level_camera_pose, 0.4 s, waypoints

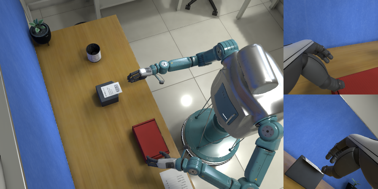R 24 1491 794, -81 50 -32, -46 -87 -19, 20, tips 15 30 125, 21 64 125, 4 64 125. L 154 1438 323, -43 73 54, 88 22 42, 63, tips 15 -7 125, 21 -87 126, 4 -85 125. Base. Camera 1600, 5 90 42, 100 -6 0
R506873448419550468454413481020t500500500i500500500m500500500 L539860331457573554588522542063t500500500i500500500m500500500 B500500500

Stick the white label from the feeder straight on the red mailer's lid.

R495879444420550468454413481019t501500500i500499500 L539860331457573554589522541051t500495500i500507500m500508500
